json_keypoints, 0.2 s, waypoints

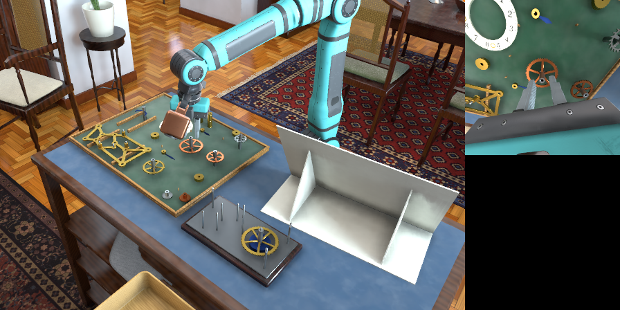R 598 -232 82, 0 0 -100, -46 89 0, 28. Base. Camera 1415 454 820, -66 -43 -61, -56 83 3
{"arm": {"points": [597.9, -232.3, 201.9, 609.3, -253.2, 81.9, 587.4, -210.8, 81.9]}, "base": [0.0, 0.0, 0.000]}

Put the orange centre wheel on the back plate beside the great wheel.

{"arm": {"points": [598.0, -233.0, 184.5, 609.5, -253.9, 64.5, 587.6, -211.6, 64.5]}, "base": [0.0, 0.2, 0.000]}
